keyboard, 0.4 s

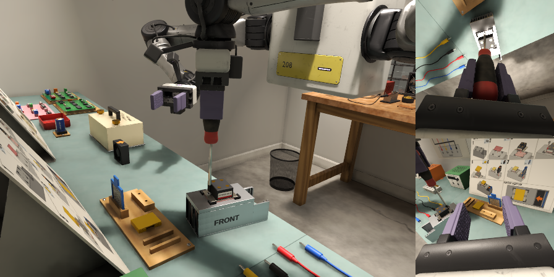R -101 168 734, -31 5 -95, -95 0 31, 52. L 11 127 511, 0 100 0, 5 0 100, 29. Camera 368, 1 34 94, 100 -3 0

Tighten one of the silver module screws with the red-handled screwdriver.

L> q45 x29
